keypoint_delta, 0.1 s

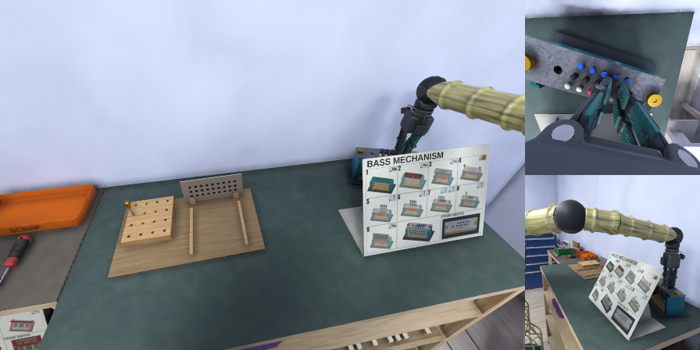R 535 549 786, -3 100 2, 99 3 -14, 15. Base. Head -5 41. Camera 693, 0 65 76, 100 0 0

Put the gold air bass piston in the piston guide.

R477488495500500499500500499 B500500500
